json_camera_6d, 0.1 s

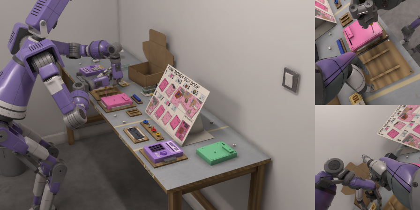R -294 -186 2585, 24 -45 86, 96 0 -27, 0, tips 66 95 80, 23 44 59, 6 42 50, -12 41 47. L -279 -144 2711, -30 52 80, -43 -82 38, 18, tips 15 -24 124, 15 -70 125, 7 -43 74, -10 -40 66. Base. Camera 1122, 0 -90 -44
{"right": {"position": [-0.294, -0.186, 2.585], "rotation": [-0.122, -0.891, -0.437, 0.964, 0.000, -0.268], "gripper": 0.000, "thumb": [0.066, 0.095, 0.080], "index": [0.023, 0.044, 0.059], "middle": [0.006, 0.042, 0.050], "ring": [-0.012, 0.041, 0.047]}, "left": {"position": [-0.279, -0.144, 2.711], "rotation": [-0.852, 0.234, -0.468, -0.432, -0.820, 0.376], "gripper": 0.018, "thumb": [0.015, -0.024, 0.124], "index": [0.015, -0.070, 0.125], "middle": [0.007, -0.043, 0.074], "ring": [-0.010, -0.040, 0.066]}, "base": [0.000, 0.000, 0.000]}

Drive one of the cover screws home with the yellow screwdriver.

{"right": {"position": [-0.272, -0.179, 2.581], "rotation": [-0.110, -0.902, -0.417, 0.820, 0.154, -0.551], "gripper": 0.000, "thumb": [0.065, 0.095, 0.080], "index": [0.023, 0.048, 0.056], "middle": [0.005, 0.047, 0.052], "ring": [-0.013, 0.044, 0.047]}, "left": {"position": [-0.279, -0.145, 2.711], "rotation": [-0.852, 0.234, -0.468, -0.432, -0.820, 0.377], "gripper": 0.018, "thumb": [0.015, -0.024, 0.124], "index": [0.015, -0.069, 0.125], "middle": [0.007, -0.043, 0.075], "ring": [-0.010, -0.040, 0.066]}, "base": [0.000, 0.000, 0.000]}
